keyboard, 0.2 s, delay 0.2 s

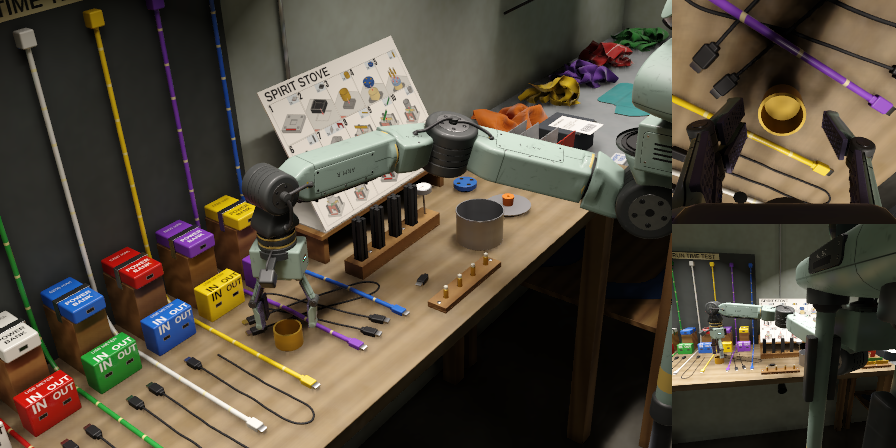R -144 787 1092, 0 100 0, 98 0 -19, 75. Base. Camera 1703, -4 49 87, 100 8 0

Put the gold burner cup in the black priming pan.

> f7 x33
